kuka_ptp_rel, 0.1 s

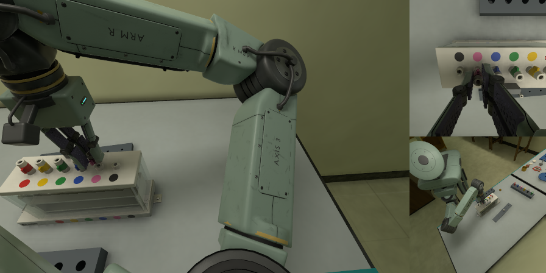R joints -7 111 -56 116 -55 108 -75, 334 329 201, 0 1 -100, -50 87 0, 13. Torso joints 610. Base. Head 26 46. Camera 228 35 481, 62 30 -72, 44 -90 0

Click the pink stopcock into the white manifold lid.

PTP_REL {A1 0.24, A2 -0.35, A3 -0.19, A4 0.37, A5 -0.30, A6 -0.14, A7 -0.11}
GRIP(7.4)
